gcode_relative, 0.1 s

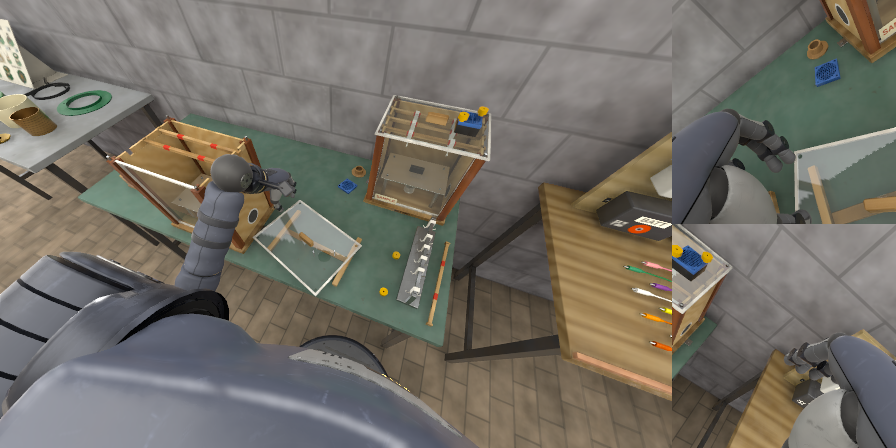R 496 -356 1274, 0 0 -100, 100 0 0, 96, tips 15 -12 123, 21 106 124, 4 106 125, -13 107 122, -28 104 102. L 450 310 918, 1 -2 -100, -100 -1 -1, 42, tips 15 -18 125, 24 -75 126, 7 -76 126, -10 -41 65, -22 -39 59. Base. Head 21 56. Camera 116 26 1418, 52 20 -83, 36 -93 0

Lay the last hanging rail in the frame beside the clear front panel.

T2 G91 G1 X0.5 Y-20.9 Z-2.1 A0.0 B0.0 C-2.7 S42.6
